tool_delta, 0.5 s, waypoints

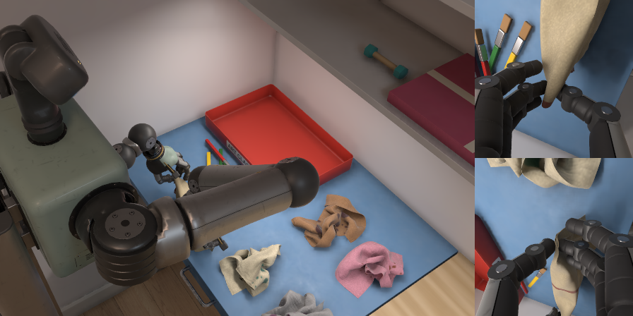R -48 1255 903, 21 92 34, -79 36 -49, 0, tips 0 -7 143, 23 22 147, 0 11 144, -23 22 146. L -185 1256 1108, 29 93 21, -77 36 -52, 0, tips 0 6 142, 23 -22 147, 0 -12 144, -23 -21 146. Base. Camera 1349, 0 73 69, 100 -1 0

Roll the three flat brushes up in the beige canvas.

R503491530497502501500t500508496i500500500m500491496r500500500 L499492529498500500500t500494497i500500500m500508497r500501499 B500500500
